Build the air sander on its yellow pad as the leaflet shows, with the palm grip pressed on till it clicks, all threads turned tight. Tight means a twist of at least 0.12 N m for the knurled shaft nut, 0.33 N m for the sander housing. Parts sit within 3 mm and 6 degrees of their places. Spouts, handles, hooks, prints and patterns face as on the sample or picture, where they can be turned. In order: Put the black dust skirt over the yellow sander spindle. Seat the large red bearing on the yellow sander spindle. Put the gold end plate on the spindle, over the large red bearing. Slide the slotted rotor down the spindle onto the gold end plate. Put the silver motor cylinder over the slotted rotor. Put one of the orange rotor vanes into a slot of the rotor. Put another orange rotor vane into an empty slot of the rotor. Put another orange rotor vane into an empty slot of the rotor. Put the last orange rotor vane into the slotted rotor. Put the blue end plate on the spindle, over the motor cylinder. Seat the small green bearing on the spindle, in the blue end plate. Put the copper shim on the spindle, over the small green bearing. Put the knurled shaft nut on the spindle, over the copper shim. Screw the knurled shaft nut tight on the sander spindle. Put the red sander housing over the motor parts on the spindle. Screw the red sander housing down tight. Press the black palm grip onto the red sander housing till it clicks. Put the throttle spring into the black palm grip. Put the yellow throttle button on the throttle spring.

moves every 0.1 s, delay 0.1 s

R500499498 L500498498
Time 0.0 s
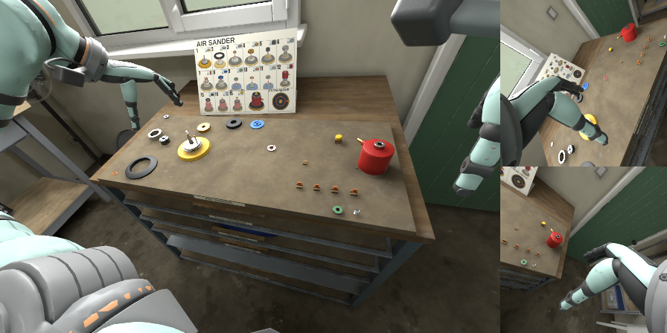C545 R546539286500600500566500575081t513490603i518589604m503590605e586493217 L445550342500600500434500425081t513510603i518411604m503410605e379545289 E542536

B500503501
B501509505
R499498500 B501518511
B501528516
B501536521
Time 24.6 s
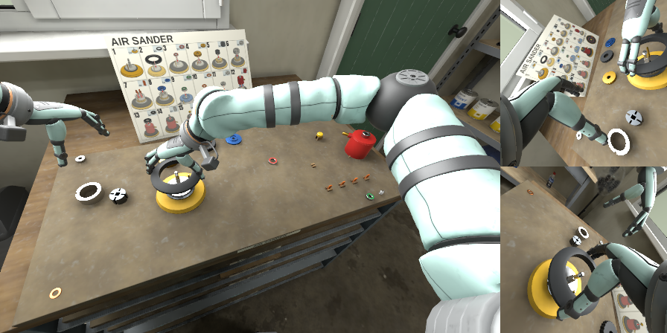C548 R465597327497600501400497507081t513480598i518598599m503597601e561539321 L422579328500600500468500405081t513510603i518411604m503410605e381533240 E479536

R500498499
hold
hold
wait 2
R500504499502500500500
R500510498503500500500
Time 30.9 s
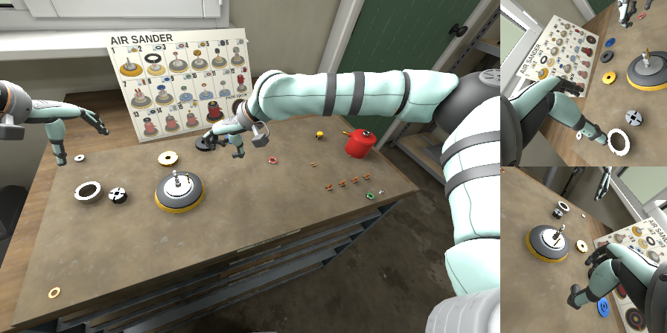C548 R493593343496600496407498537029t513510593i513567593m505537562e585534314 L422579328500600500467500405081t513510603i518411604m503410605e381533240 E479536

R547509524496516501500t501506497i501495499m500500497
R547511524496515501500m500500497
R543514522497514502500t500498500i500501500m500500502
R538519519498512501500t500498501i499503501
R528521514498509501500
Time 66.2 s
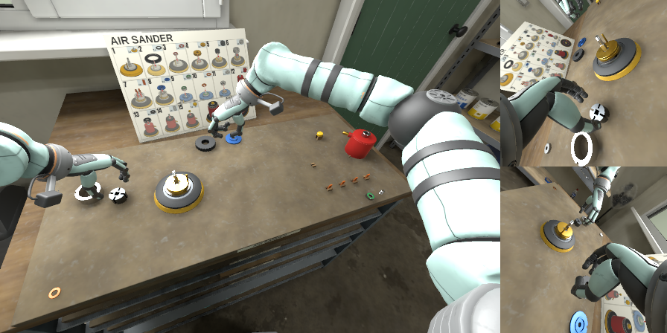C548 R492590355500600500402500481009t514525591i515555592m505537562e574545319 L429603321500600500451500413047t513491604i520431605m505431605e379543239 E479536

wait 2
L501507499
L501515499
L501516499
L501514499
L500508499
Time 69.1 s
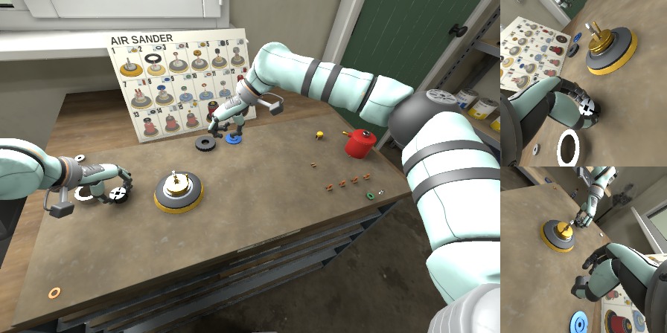C548 R492590355500600500402500481009t514525591i515555592m505537562e574545319 L429611321500600500451500413029t513481604i520440605m506439605e380547240 E479536

L511474501500497500500
L522466502500494500500
L532464505500491500500
L540467506500490500500
L545471507500489500500e525479529
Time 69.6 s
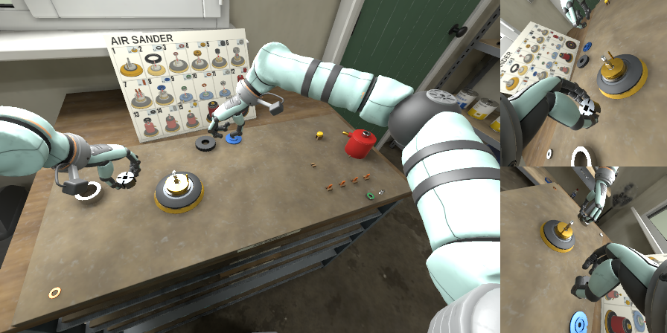C548 R492590355500600500402500481009t514525591i515555592m505537562e574545319 L440595323500600500461500408029t513481604i520440605m506439605e383539244 E479536

L546476507500489500500
L543482507501491500500
L537489505501494500500
L524498503500496499500
L510505501
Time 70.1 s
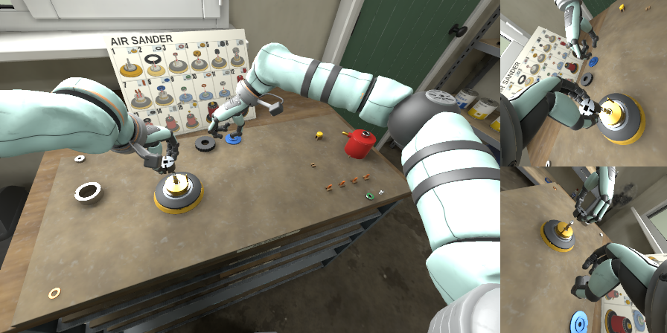C548 R491590355500600500402500481009t514525591i515555592m505537562e573545319 L462587327499600500477500403029t513481604i520440605m506439605e397531259 E479536

L502504499
L500500498501500500500
hold
hold
hold
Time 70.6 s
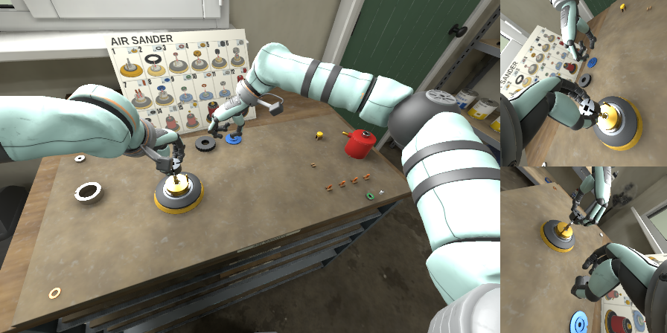C548 R492590355500600500402500481009t514525591i515555592m505537562e573545319 L464588327500600501478500403029t513481604i520440605m506439605e399531261 E479536

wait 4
L499498498
hold
hold
hold
L500500499
L500502498
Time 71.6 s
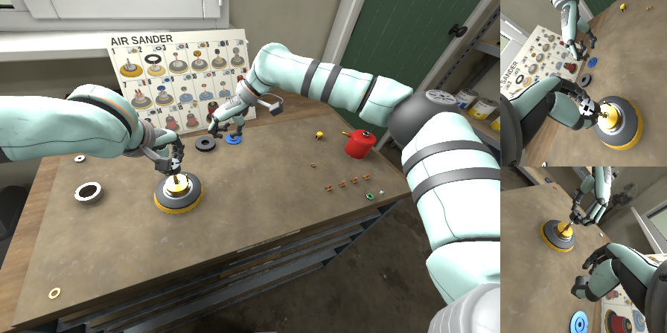C548 R492590355500600500402500481009t514525591i515555592m505537562e574545319 L464588327500600501478501403029t513481604i520440605m506439605e399531261 E479536

L499502498
L499503498
L500503498
L500502499
L500500499
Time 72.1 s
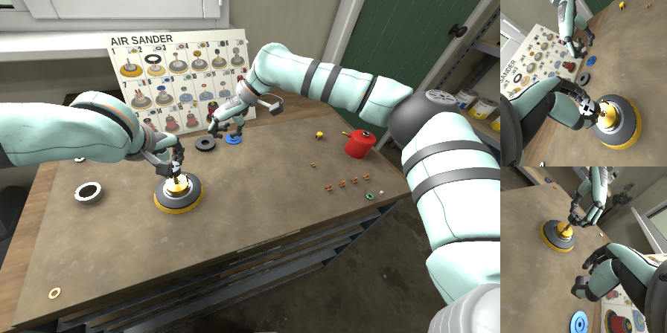C548 R492590355500600500402500481009t514525591i515555592m505537562e574545319 L464591327500600501478500403029t513481604i520440605m506439605e398533261 E479536

hold
hold
L500502499
L500506499
L500508498
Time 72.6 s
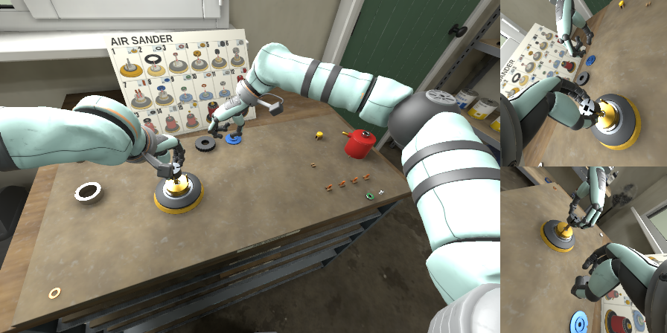C548 R492590355500600500402500481009t514525591i515555592m505537562e573545319 L464592327500600501478501403029t513481604i520440605m506439605e398534261 E479536

L500508498
L500506499
L500503499
hold
L500499498
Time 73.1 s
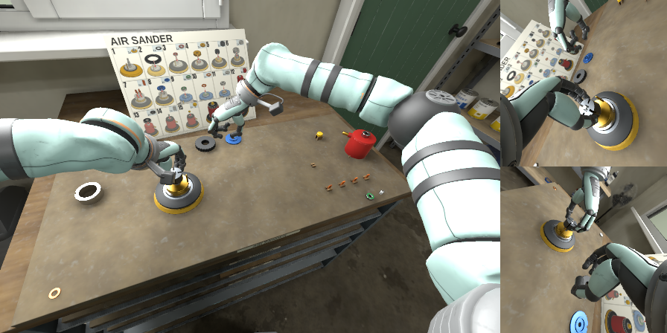C548 R492590355500600500402500481009t514525591i515555592m505537562e574545319 L464596327500600501478500403029t513481604i520440605m506439605e398536262 E479536

hold
hold
L500503499
L500507499
L500507499
L500505499
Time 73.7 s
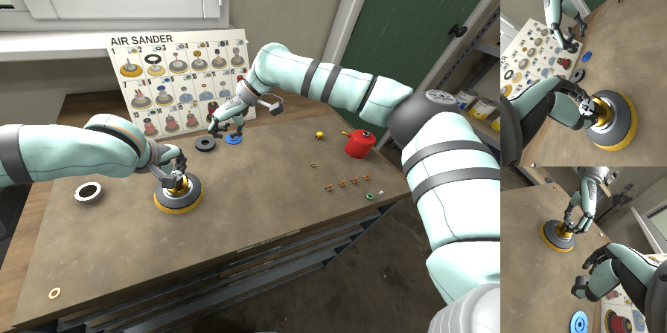C548 R492590355500600500402500481009t514525591i515555592m505537562e573545319 L464599327500600500478500403029t513481604i520440605m506439605e398538262 E479536

L500502498
hold
L499499499
hold
Lt501491498i499504499m500504499
Lt500497500i500501500m500501500
Lt500501500i500499500m500499500
Lt500501500i500499500m500499500
